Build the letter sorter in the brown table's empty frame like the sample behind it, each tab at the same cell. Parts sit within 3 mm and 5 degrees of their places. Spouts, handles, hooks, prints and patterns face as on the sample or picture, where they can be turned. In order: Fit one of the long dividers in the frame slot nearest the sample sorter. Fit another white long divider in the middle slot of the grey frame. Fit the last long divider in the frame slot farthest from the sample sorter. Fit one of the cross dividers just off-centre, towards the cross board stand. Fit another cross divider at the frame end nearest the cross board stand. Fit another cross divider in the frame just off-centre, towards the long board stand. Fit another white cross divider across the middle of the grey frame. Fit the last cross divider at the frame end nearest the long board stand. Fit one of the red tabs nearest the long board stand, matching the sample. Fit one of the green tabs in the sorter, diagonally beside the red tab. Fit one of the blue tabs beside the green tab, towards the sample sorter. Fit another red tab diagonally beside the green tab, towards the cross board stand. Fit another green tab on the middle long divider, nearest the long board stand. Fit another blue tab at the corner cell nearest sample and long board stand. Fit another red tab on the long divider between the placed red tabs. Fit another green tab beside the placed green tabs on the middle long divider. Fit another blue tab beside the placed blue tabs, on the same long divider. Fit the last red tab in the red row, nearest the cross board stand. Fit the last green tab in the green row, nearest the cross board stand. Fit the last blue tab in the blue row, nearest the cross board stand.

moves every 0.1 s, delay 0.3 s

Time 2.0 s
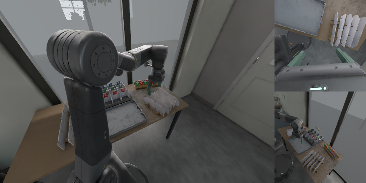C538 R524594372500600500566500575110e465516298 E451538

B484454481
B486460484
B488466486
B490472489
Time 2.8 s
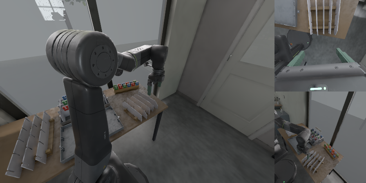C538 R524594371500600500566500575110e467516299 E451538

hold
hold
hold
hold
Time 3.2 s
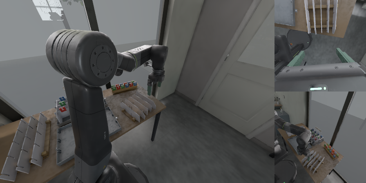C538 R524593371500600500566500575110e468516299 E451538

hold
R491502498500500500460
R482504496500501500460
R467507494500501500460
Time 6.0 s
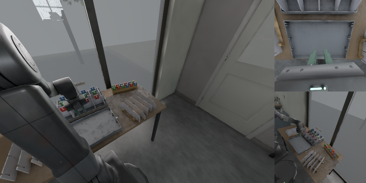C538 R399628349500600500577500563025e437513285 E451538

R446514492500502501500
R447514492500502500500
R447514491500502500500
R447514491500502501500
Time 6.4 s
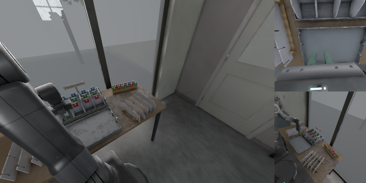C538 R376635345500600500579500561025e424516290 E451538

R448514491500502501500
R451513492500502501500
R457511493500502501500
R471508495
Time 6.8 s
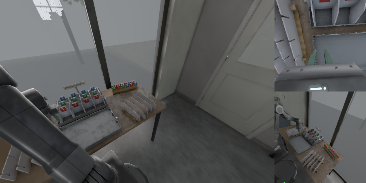C538 R353641341501600500581499558025e408523293 E451538

R484504497
R493501499
hold
hold
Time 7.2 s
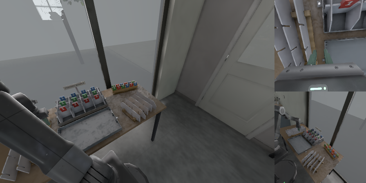C538 R337646339501600500583499556025e396530294 E451538

hold
hold
hold
R502498500
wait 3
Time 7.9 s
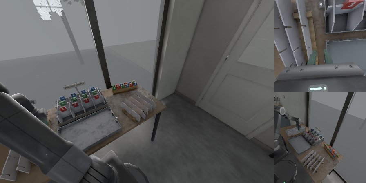C538 R336646339500600500582500557025e395531294 E451538

R496500496
R491500492
R484502488
R479505485
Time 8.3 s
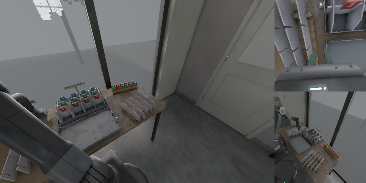C538 R336646339500600500583500556025e395531294 E451538

R480511486
R485517489
R493521494
R498522498
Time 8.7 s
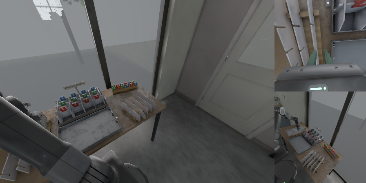C538 R328647333500600500583500557025e391533292 E451538

R501518500
R502513500
R502506499
R501502499
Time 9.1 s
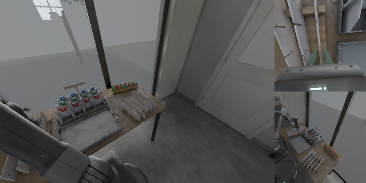C538 R325657331500600500583500556025e385538292 E451538

hold
R501499500500500500475
hold
hold
hold
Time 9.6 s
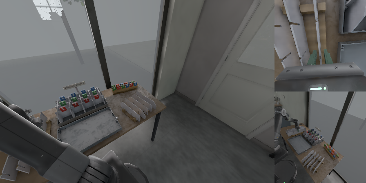C538 R325660331500600500582500557025e383539292 E451538

hold
hold
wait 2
R501492500
R501483500
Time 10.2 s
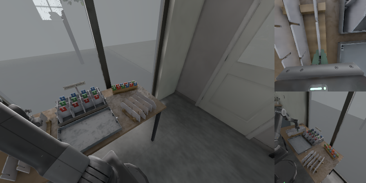C538 R325659331500600500583500556004e383539292 E451538

R501473500
R502466500
R505457502500497500500
R511454506500493500500
R525468516500483500500
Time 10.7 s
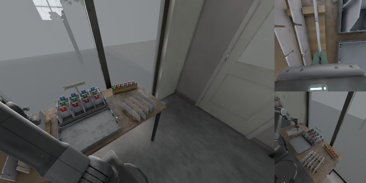C538 R325653331500600500582500557004e386537291 E451538

R539486524499473500500
R546496528499468500500
R547498529500467499500
R547499529501467499500
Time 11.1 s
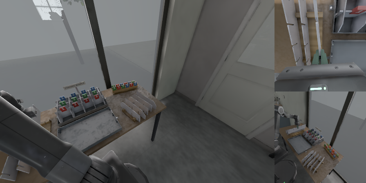C538 R330637334500600500574500567004e396529290 E451538

R546500528501468499500
R546500528500468499500
R546500528500467499500
R547500528501467499500
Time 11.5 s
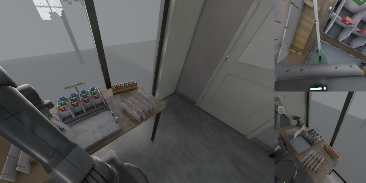C538 R350636347500600500533500594004e406525295 E451538

R547500528501467499500
R545503528500468499500
R542509526500470499500
R528522517501480499500
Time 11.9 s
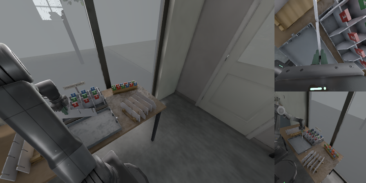C538 R370636359501600500485500599004e414522300 E451538

R513532507501490500500
R503528501
R501516499
R501506499
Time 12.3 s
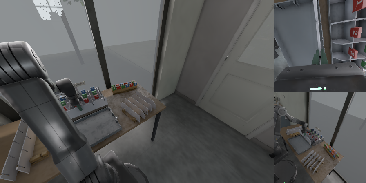C538 R386641370502600501446500584004e418523306 E451538

hold
hold
R500499499
hold
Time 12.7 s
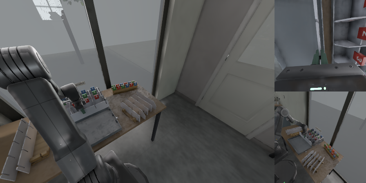C538 R388650370501600501444500583004e416526310 E451538

hold
R500499498
R499499498
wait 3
R501502499
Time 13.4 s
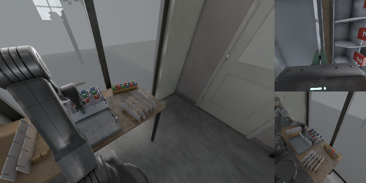C538 R387650370501600501444500583004e415526310 E451538

R500505499
R500507499
R500506498
R499504497
R497502497
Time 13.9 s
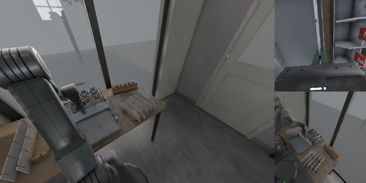C538 R387652370502600501444500583004e415527311 E451538

R498502498
R499503498499500501500
R500505498499500502500
R500507499499500502500
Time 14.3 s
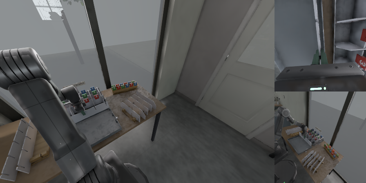C538 R386654370502600502444500583004e413528312 E451538

R500510499
R501512499
R501512498
R500510499
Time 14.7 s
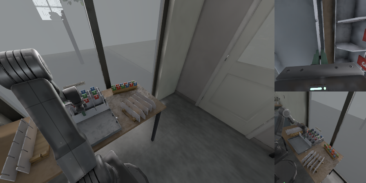C538 R386657370500600500444500583004e413529313 E451538

R500505499
hold
hold
R500499499
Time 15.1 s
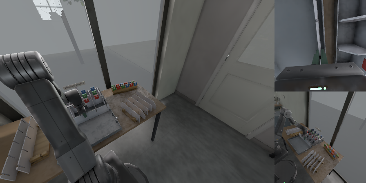C538 R387662370500600500444500583005e411531316 E451538

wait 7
R500499499500500500521
hold
hold
hold
hold
hold
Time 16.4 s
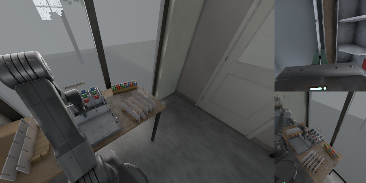C538 R387661370500600500444500583013e411531316 E451538

R501498499
R501493499
R500485499
R500471499
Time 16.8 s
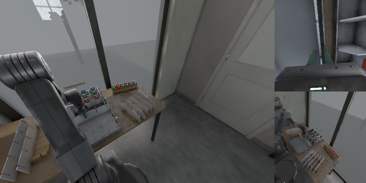C538 R387661370500600500444500583025e411531316 E451538

R498461497500502500500
R487462491500510500500
R475471483500518500500
R465486477500525500500
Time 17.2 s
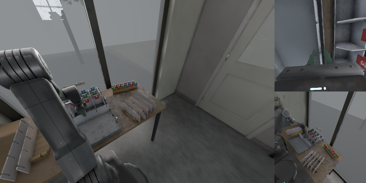C538 R387652370500600500444500583025e414528313 E451538

R460497474500530500500
R457501473500531500500
R458501473500531500500
R459502472500531501500
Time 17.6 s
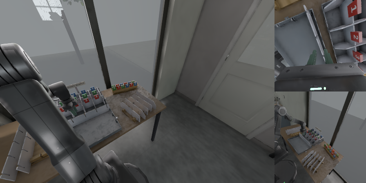C538 R375643362500600500471500596025e415524304 E451538

R459502473500532501500
R458502473499532501500
R458502473499531501500
R459502473500531500500
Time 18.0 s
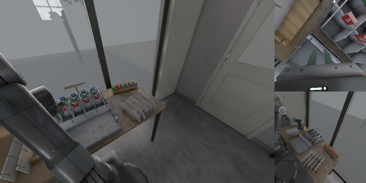C538 R356644351500600501518499598025e406526299 E451538

R460501473500531500500
R464501476500528501500
R470501480500523501500
R480500487499516501500
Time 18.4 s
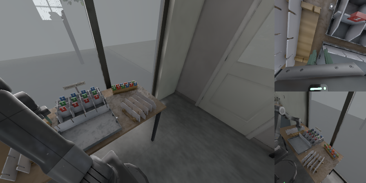C538 R338645339501600501561499579025e397529294 E451538

R489500492499509501500
R496499497500504500500
R500499499500501500500
hold
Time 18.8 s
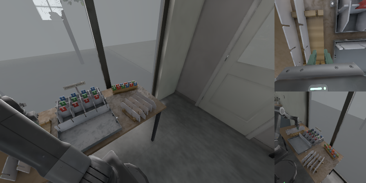C538 R326645332500600500582500558025e390533291 E451538

hold
hold
hold
hold
